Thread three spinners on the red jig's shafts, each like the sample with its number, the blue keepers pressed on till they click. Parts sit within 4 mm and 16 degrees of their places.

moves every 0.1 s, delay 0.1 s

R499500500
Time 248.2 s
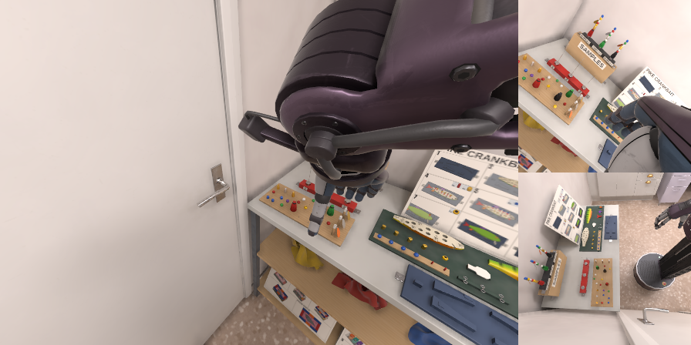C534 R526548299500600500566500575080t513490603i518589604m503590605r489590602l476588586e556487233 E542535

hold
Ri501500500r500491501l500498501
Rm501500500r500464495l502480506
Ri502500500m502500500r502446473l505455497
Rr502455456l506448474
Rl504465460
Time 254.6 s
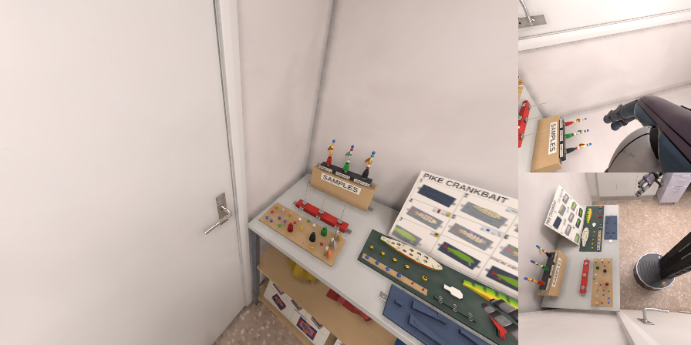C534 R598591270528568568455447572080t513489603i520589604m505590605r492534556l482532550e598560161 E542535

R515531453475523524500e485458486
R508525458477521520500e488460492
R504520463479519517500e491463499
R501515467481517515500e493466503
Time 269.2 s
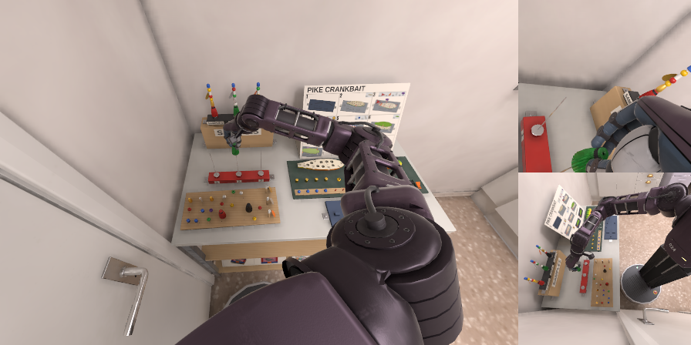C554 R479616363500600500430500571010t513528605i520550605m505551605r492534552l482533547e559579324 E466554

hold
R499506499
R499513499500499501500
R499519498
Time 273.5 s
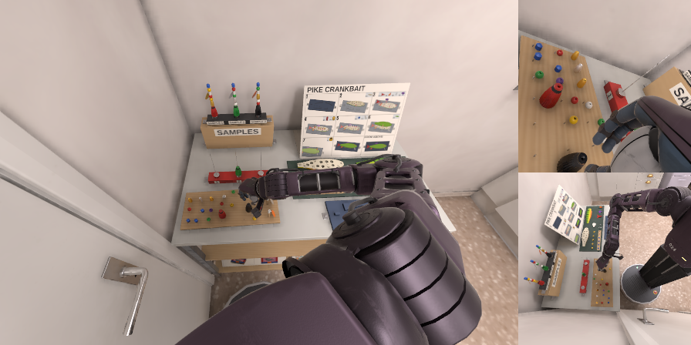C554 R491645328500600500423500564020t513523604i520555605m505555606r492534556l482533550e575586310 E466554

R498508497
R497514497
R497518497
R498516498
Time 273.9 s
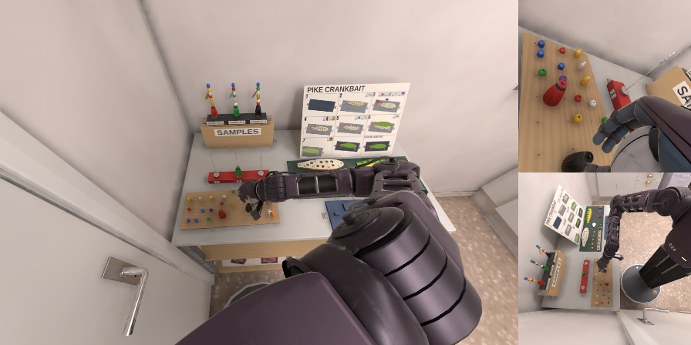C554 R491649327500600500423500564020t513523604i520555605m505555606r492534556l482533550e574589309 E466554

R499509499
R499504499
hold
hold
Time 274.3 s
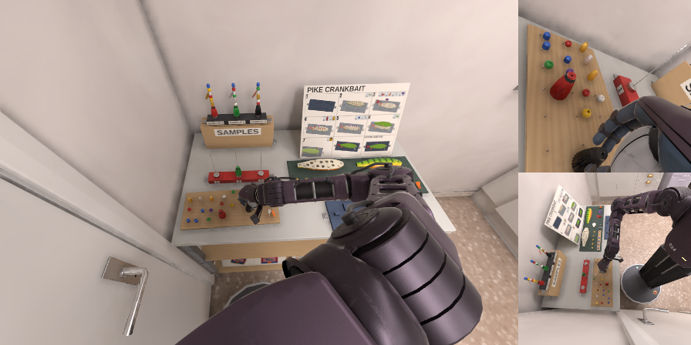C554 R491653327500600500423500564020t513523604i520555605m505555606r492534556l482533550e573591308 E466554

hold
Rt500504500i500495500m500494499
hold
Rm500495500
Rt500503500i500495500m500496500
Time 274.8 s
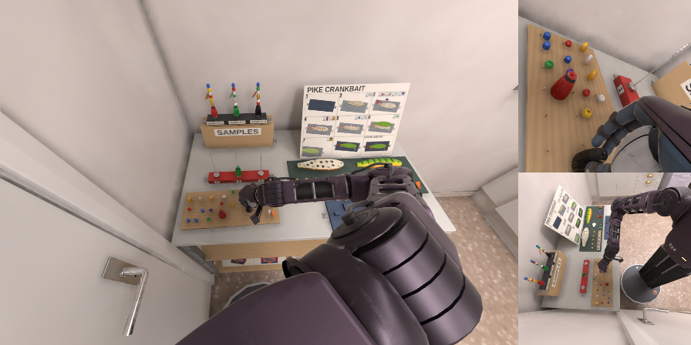C554 R491654327500600500423500564012t513526604i520551605m505551605r492534556l482533550e573591308 E466554

Rt500501500i500499500m500499500
Rt500503499m500499499r500500498l501500499
Rt500505499i499499499m500498499l501500498
R499499500i499498499r500500497
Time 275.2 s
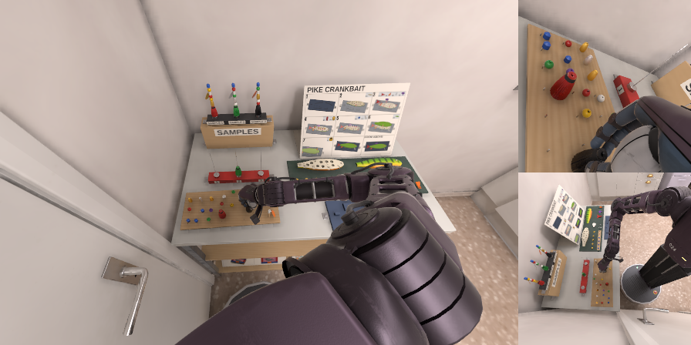C554 R491653327500600500423500564011t513526604i520549605m506550605r492534555l482533549e573591308 E466554

R499495500m500497499l500500498
R499490499
R500480501r500501499
R501466506i500498500r500501499
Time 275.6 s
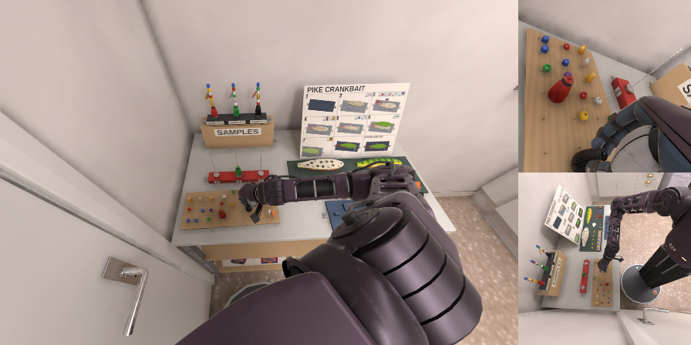C554 R491650327500600500423500564010t513527604i520549605m506550605r492534552l482533547e574590308 E466554

R503455512
R505451519
R507452526
R509454531
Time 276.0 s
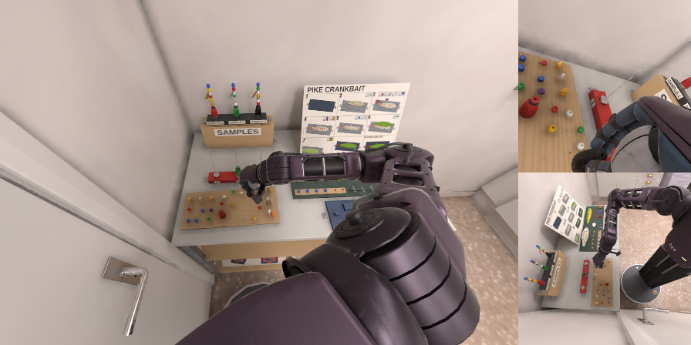C554 R492631333500600500423500564010t513527604i520549605m506550605r492535552l482533547e577580312 E466554

R510458535
R511463540
R511471543500500501500
R512481543
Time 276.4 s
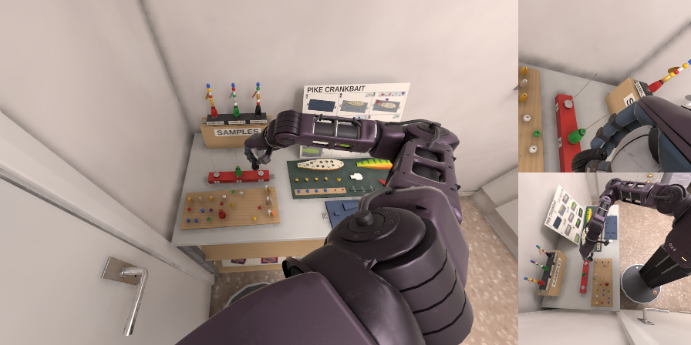C554 R497614350500600500423500564010t513527604i520549605m506550605r492535552l482533547e579569316 E466554

R510489537
R506496526
R503499514
R501500505
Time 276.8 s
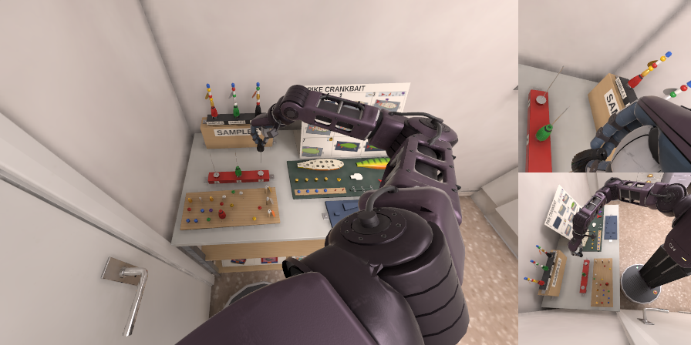C554 R501610364499600499423500564010t513527604i520549605m506550605r492535552l482533547e578567317 E466554

hold
hold
hold
hold
R499505499
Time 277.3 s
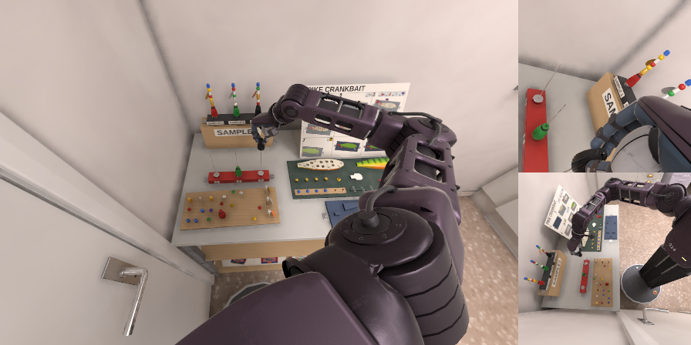C554 R501611365499600500423500564010t513527604i520549605m506550605r492535552l482533547e578567317 E466554

R499509499
R499509499
R499507498
R499506498e499499501
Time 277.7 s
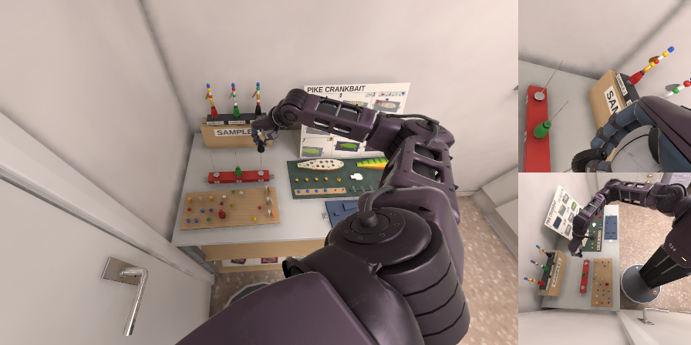C554 R501614365500600500423500564010t513527604i520549605m506550605r492535552l482533547e578568317 E466554

R499505499e500497501
Re500499500
R499500499
hold
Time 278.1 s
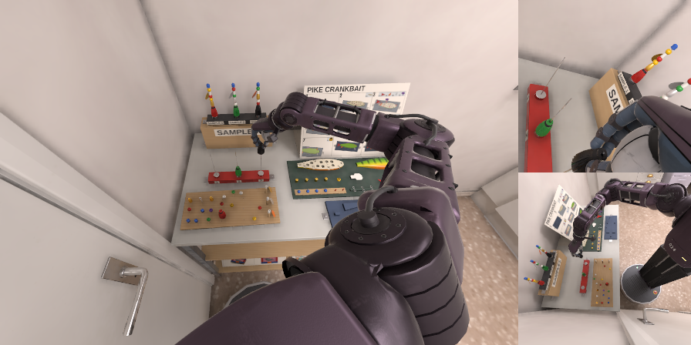C554 R501616365500600500423500564010t513527604i520549605m506550605r492535552l482533547e578568317 E466554

hold
R499505499
R499512500
R499519500
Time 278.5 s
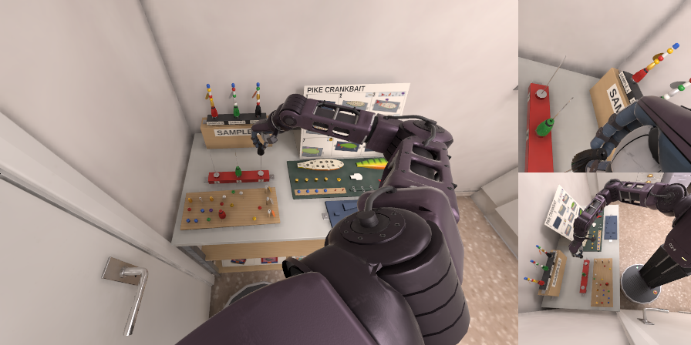C554 R501617365499600500423500564010t513527604i520549605m506550605r492535552l482533547e577568317 E466554

R500523499
R500525499
R499525499
R499521499
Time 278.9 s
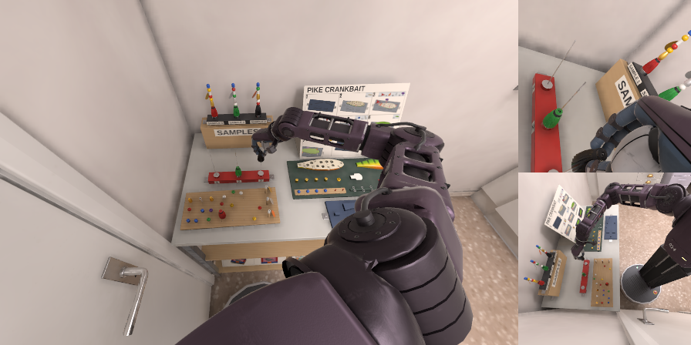C554 R501628365500600500423500564010t513527604i520549605m506550605r492535552l482533547e576572317 E466554

R500515499
R499508499
hold
hold
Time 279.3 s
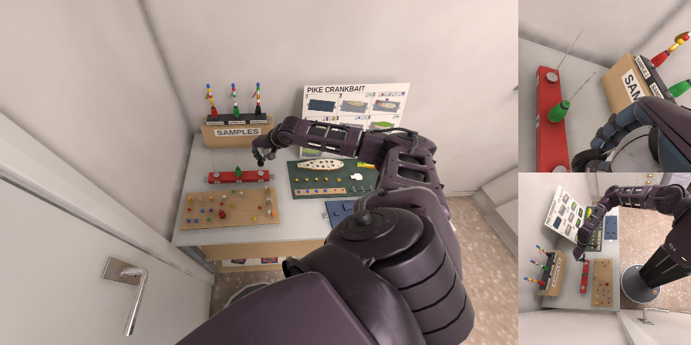C554 R501633365500600500423500564010t513527604i520549605m506550605r492535552l482533547e575575316 E466554

hold
Rt500502500i500499500m500498500
R500498499t501500500i500499500m500499500
R500497499t500498500i500502500m500502500
R499495499t500496500i500505500m500505500
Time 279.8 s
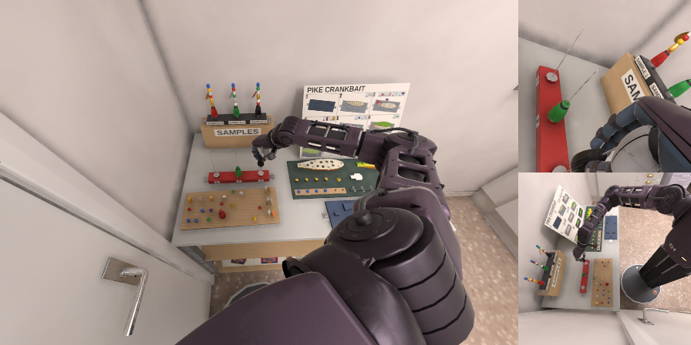C554 R501633365500600500423500564011t513526605i520549606m506550606r492535552l482533547e575575316 E466554

R499488499
R498479498t500498500i500505500m500504500r500500501l500500501
R492470491r500500502
R485467481t500501500r500499502
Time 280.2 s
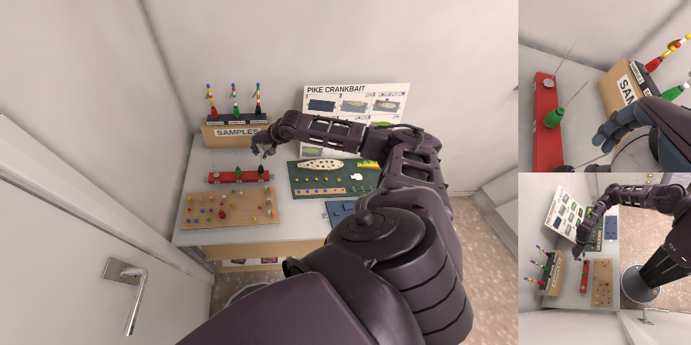C554 R500627364500600500423500564019t513523605i520554606m506555605r492534552l482533547e576573316 E466554

R476477468500500499500r500500502l500500501
R468490459l500500501
R465500455r500500502l500500501
R465506455l500500501
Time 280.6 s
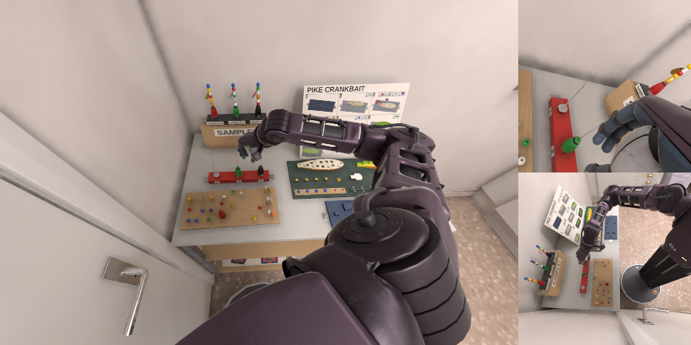C554 R490618350500600500424500564019t513523605i520555606m506555605r492534554l482533548e574574318 E466554

R466512456l500500501e474525504
R466519457e471529502
R469527461
R473534465
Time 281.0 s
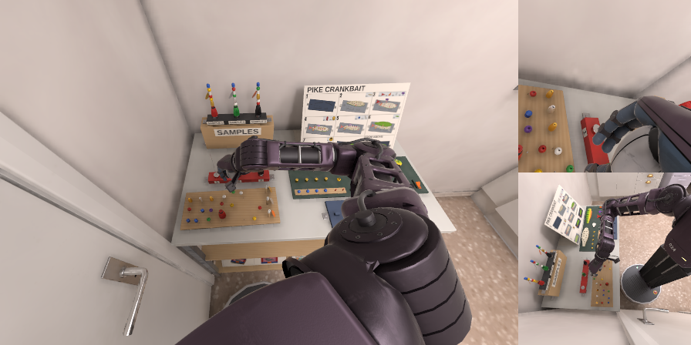C554 R475625331500600500424500564019t513523605i520555606m506555605r492534556l482533549e563584319 E466554

R480539473
R487541482
R493532491
R498521496
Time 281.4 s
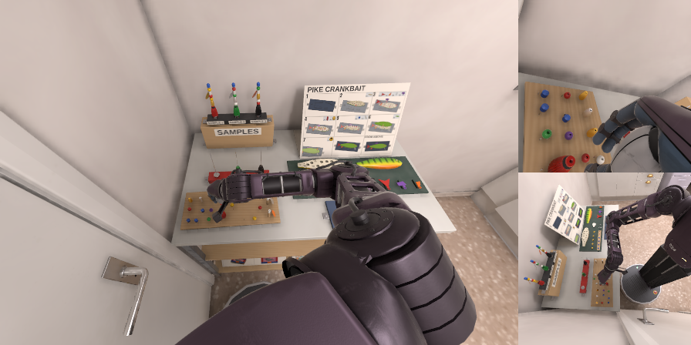C554 R468641322501600500423501564019t513523605i520555606m506555605r492534556l482533550e554598314 E466554

R499510499
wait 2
R500499499
R500500499
R499503498
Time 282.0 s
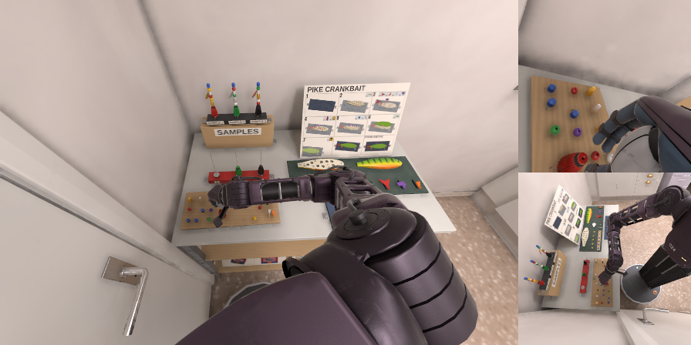C554 R468645321500600500423500564019t513523605i520555606m506555605r492534556l482533550e554600312 E466554

R498508497
R497514497
R497517497
R498514497
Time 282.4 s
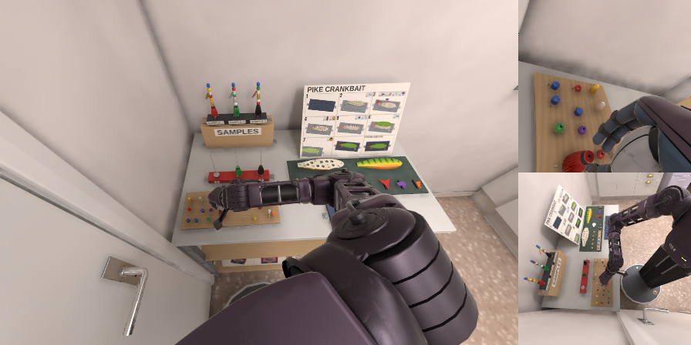C554 R467649321500600500423500564019t513523605i520555606m506555605r492534556l482533550e553602311 E466554

R500509498
R500504500
hold
hold
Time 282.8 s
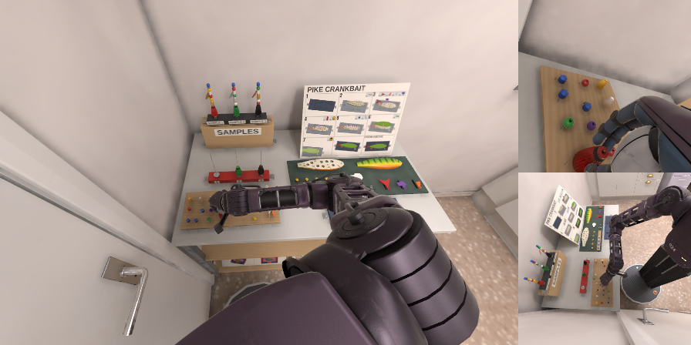C554 R467653320500600500423500564019t513523605i520555606m506555605r492534556l482533550e553603309 E466554

hold
Rt500506500i500494500m500495500
hold
Rt500506500i500494500m500495500
Rt500502499i500498499m500499499
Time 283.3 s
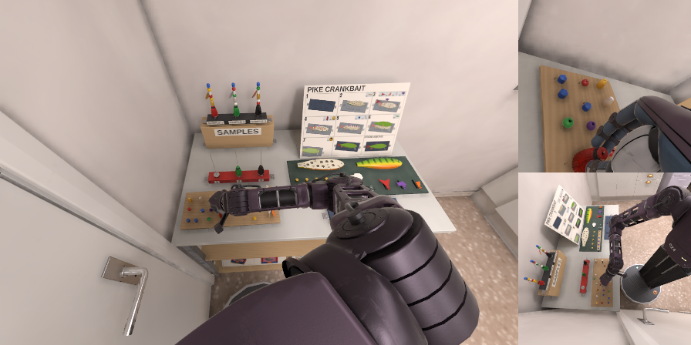C554 R467653320500600500423500564011t513527605i520551606m506552606r492534556l482533550e553603309 E466554

Rt500505498i499498499m499498499r500500499
Rr500500498l501500498
Rt500506499i499497500m500497500r500500497
R499499499t500504499m500497499
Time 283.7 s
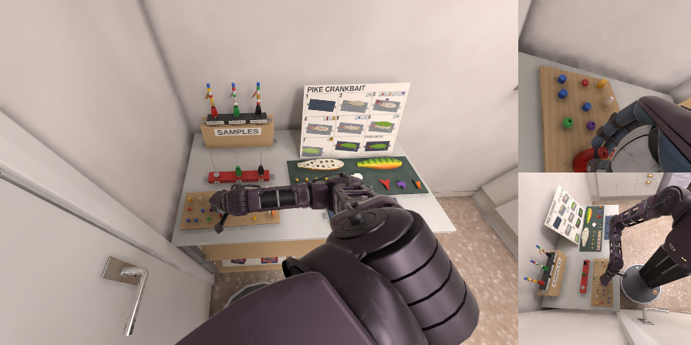C554 R467653320500600500423500564010t513529604i520550605m505551605r492534554l482533549e553603309 E466554

R499495499
R499490500i500497499r499501498l500501499
R498482506e500490509
R496471514e498485515
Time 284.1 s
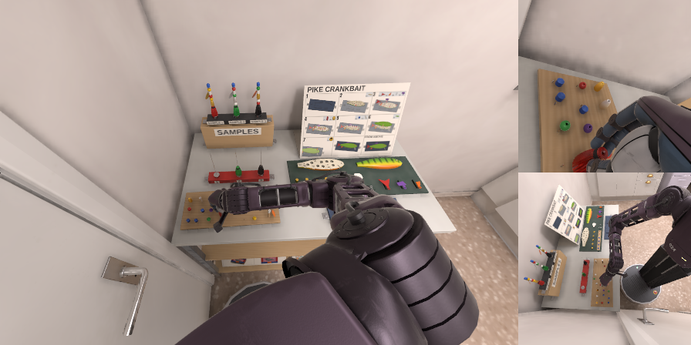C554 R467650321500600500423500564009t512528605i520549606m505551605r492534552l482534547e553603310 E466554

R494462523e495481519
R492458530e493479521
R491457534e491477521
R491458535e490476520
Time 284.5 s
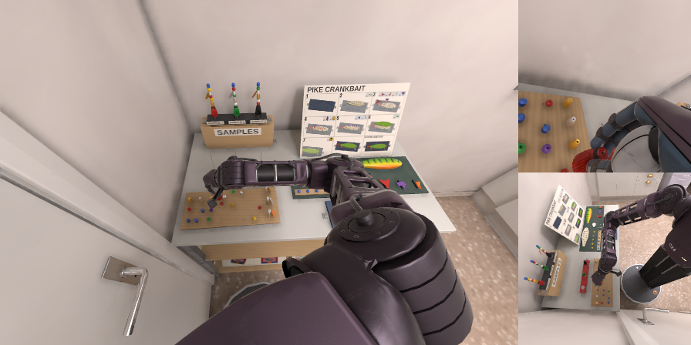C554 R464634331500600500423500564009t512528604i520549606m505551605r491535551l482534547e551595317 E466554

R490459537e490469522
R490461539e489467521
R490465539e489468518
R490472539e487475513
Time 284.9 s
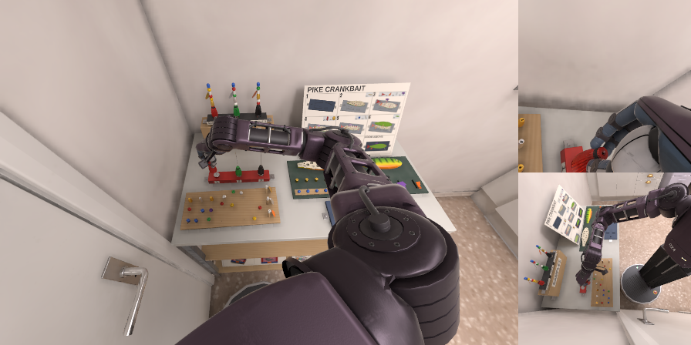C554 R460617348500600500423500564009t512528604i520549606m505551605r491535551l482534547e546583326 E466554

R492481533e488485508
R494490523e491493504
R497497512
R498499504
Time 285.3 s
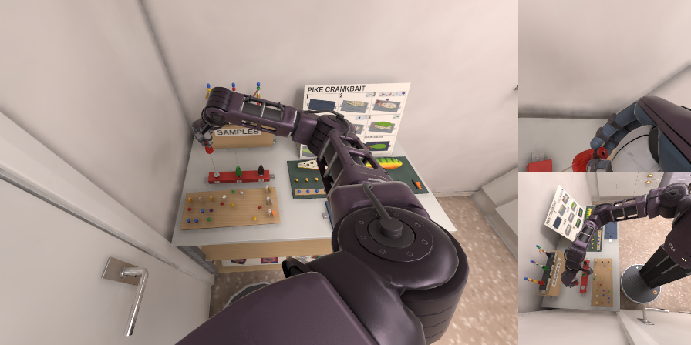C554 R457610361500600499423501564009t512528604i520549606m505551605r491535551l482534547e540575330 E466554

hold
hold
hold
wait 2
R500499497
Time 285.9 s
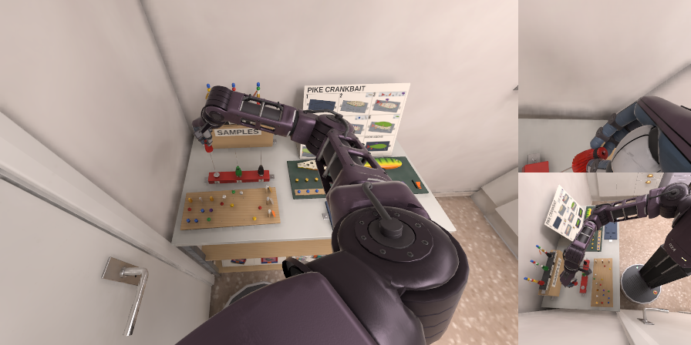C554 R457610362500600500423500564009t512528604i520549606m505551605r491535551l482534547e540575331 E466554

hold
hold
hold
R499502499
R498505500
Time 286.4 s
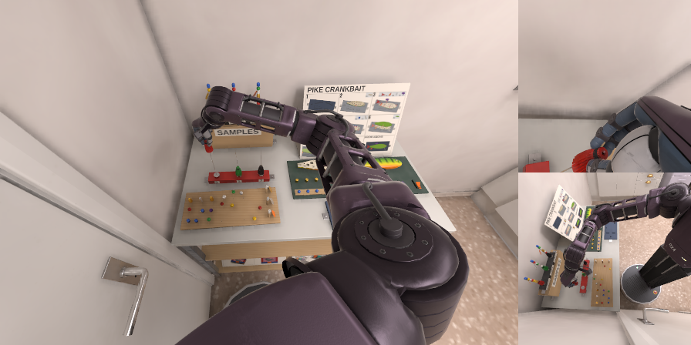C554 R457610361500600500423500564009t512528604i520549606m505551605r491535551l482534547e540575331 E466554

R498506500
R498506499
R499506499
R500505499
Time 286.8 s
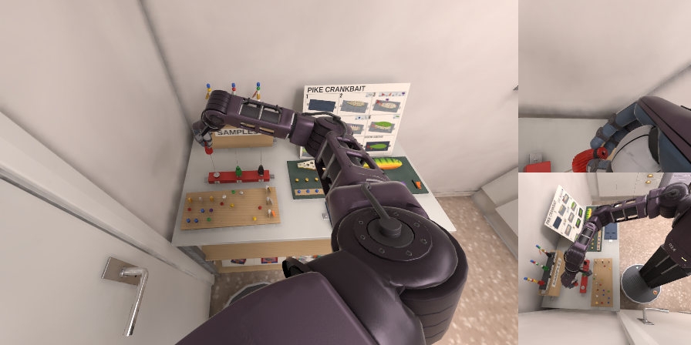C554 R456613362500600500423500564009t512528604i520549606m505551605r491535551l482534547e539577330 E466554

R500505499
R500505498
R499503498
hold
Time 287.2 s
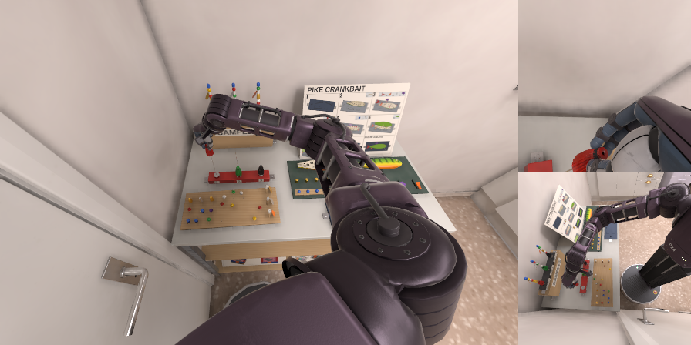C554 R456616362500600500423500564009t512528604i520549606m505551605r491535551l482534547e539578330 E466554

hold
R500499499
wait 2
R500505498
R500512498
R500519498
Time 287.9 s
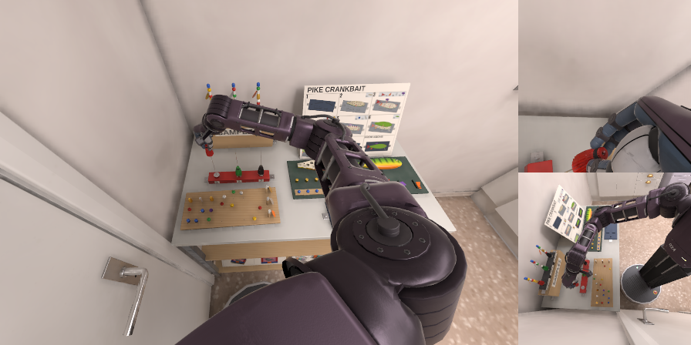C554 R456616362500600500423500564009t512528604i520549606m505551605r491535551l482534547e539578330 E466554

R500523499
R500525499
R500525498
R500520499
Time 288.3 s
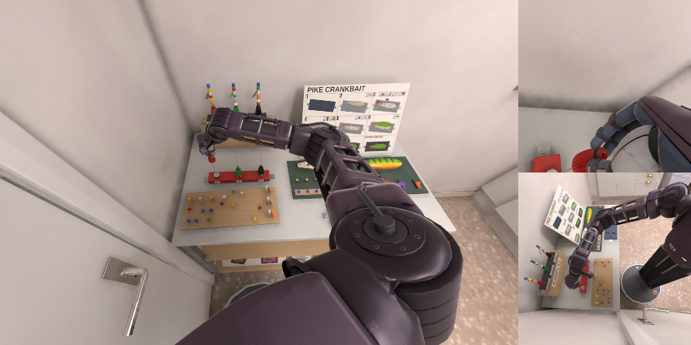C554 R456626362500600500423500564009t512528604i520549606m505550605r491535551l482534547e539582328 E466554

R500515499
R500508499
hold
hold
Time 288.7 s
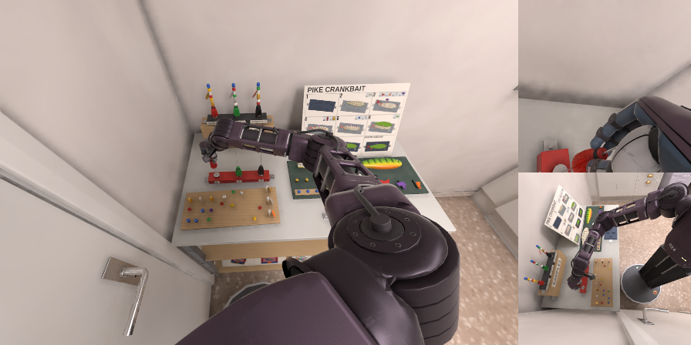C554 R457633362500600500423500564009t512528604i520549606m505550605r491535551l482534547e539585326 E466554

hold
Rt500502500i500499500m500499500
R499498499t501500500i500499500m500499500
R499497499t500498500i500502500m500502500
R500494498t500496500i500505500m500505500
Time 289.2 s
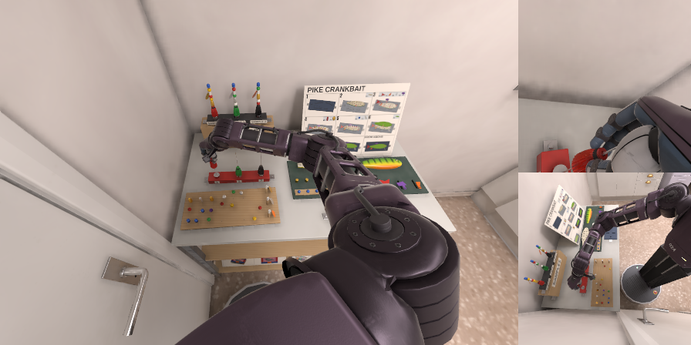C554 R456633362500600500423500564010t513527605i521549606m505551605r491535551l482534547e539585326 E466554

R500486498t500496500
R500476498t500497500i500505500m500503500r500500501l500500501
R500464494r500500502e504484507
R499458485e505482508
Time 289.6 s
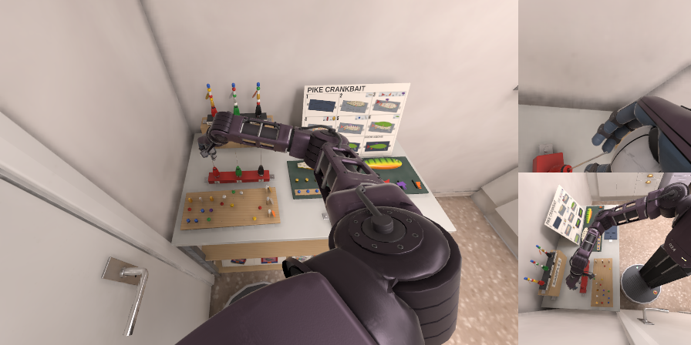C554 R457625361500600500423500564019t513523605i520554606m505555605r491535552l482534547e539583327 E466554

R498473468500500500500r500500502l500500501
R498494454l500500501
R498518454
R497536462r500500501l500500501
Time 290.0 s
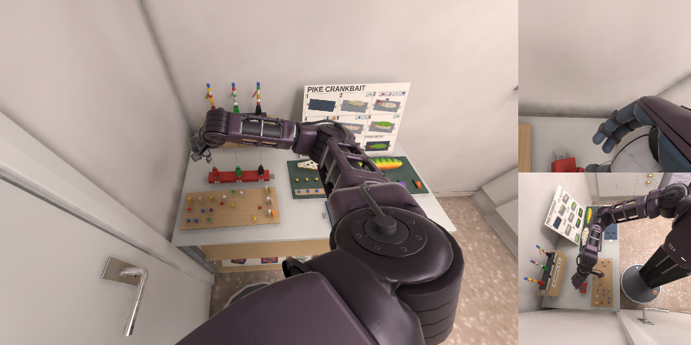C554 R456617347500600501424499565020t513523605i520556606m505555605r491535554l482534548e541580329 E466554

R498548474
R499552484
R499551491r500499501
R499547495l501499500e498517488
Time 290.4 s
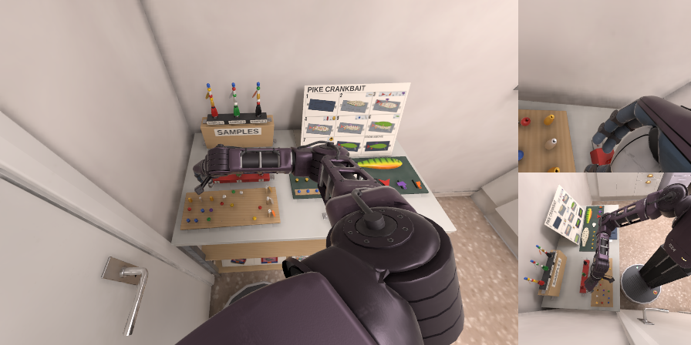C554 R456638338500600500424500564020t513523605i520556606m505555605r491535555l481534549e542590323 E466554

R500534497e498511492
R500521498e499507495
R500509498l500500501
Rl500500501
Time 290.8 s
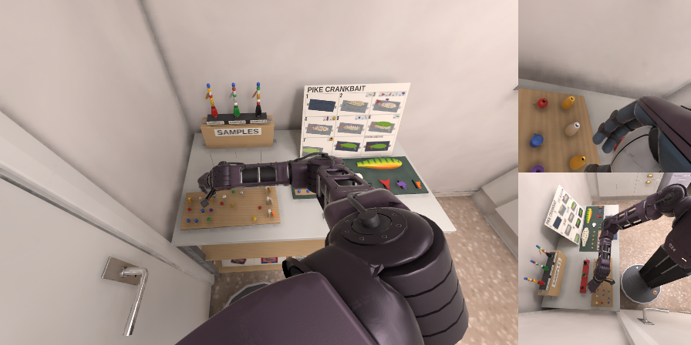C554 R456651337500600500423500564020t513523605i520556606m505555605r491534556l482533549e541596319 E466554

hold
hold
hold
R499500500
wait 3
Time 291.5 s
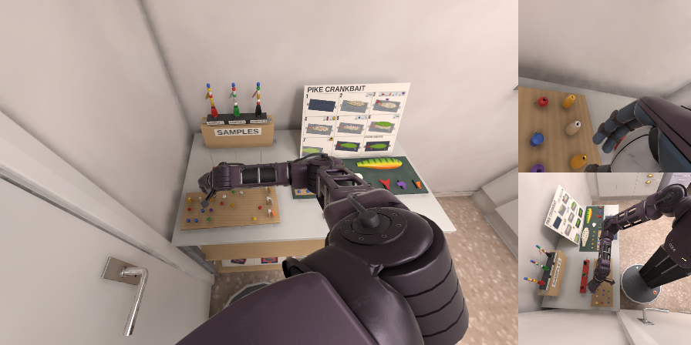C554 R456651337500600500424500564020t513523605i520556606m505555605r491534556l482533550e541596319 E466554

R499503498
R498508497
R498514497
R498517497
R499515498
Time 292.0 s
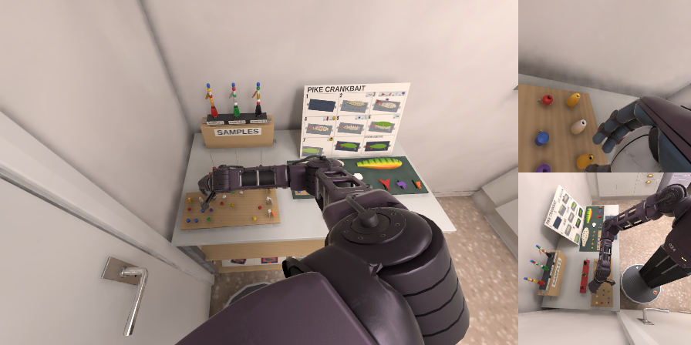C554 R455654337500600500423500564020t513523605i520556606m505555605r491534556l482533550e540598318 E466554

R499509499
R500504499
R500501499
hold
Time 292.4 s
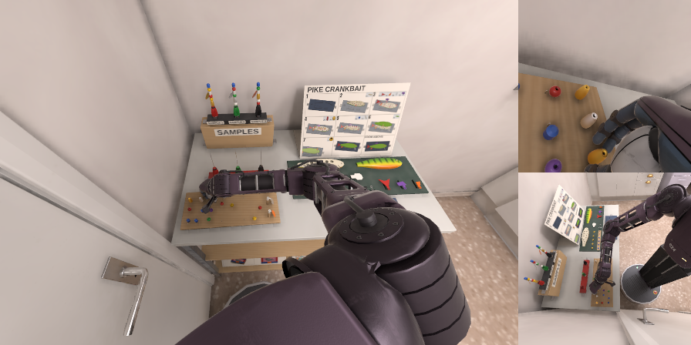C554 R455659336500600500423500564020t513523605i520556606m505555605r491534556l482533550e539600316 E466554

hold
Rt500506500i499494500m500495500
hold
Rt500506500i500493500m500495500
Rt500504500m500497500
